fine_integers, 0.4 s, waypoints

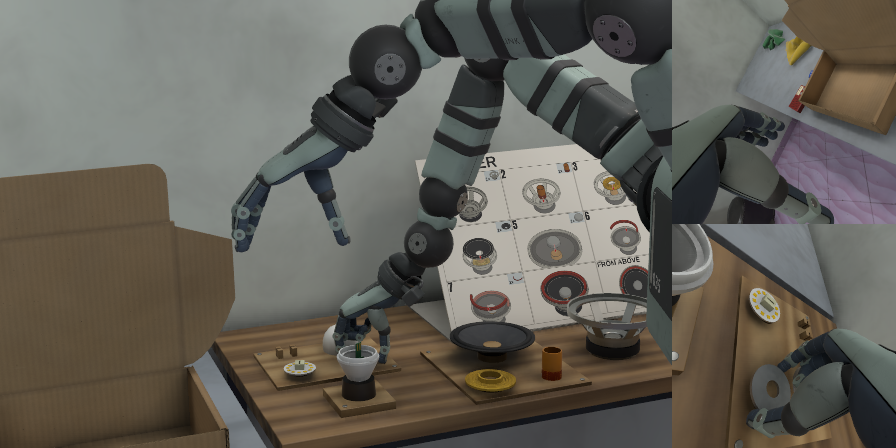R 470 -400 23, 3 0 -100, 96 -26 2, 31, tips 12 7 105, 13 66 105, 5 37 62, -9 34 55. L 525 66 337, 0 0 -100, -100 0 0, 81, tips 13 10 103, 18 -89 104, 3 -89 105, -11 -90 102. Base. Camera 438 1157 645, 4 -96 -26, -100 -3 -3
46953,-39971,2281,24834,18988,325,3125,1247,743,10470,1276,6563,10542,502,3692,6207,-858,3384,5514,52527,6636,33708,22210,-22217,-37,8060,1261,1029,10332,1773,-8900,10427,337,-8949,10526,-1056,-9013,10209,0,0,0

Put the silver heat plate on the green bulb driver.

46900,-39997,2453,24835,18995,319,2702,1242,991,10471,1275,6273,10545,504,3692,6006,-858,3384,5314,52525,6648,33714,22217,-22222,-14,8060,1261,1029,10332,1773,-8900,10427,337,-8949,10526,-1056,-9013,10209,-1,3,0
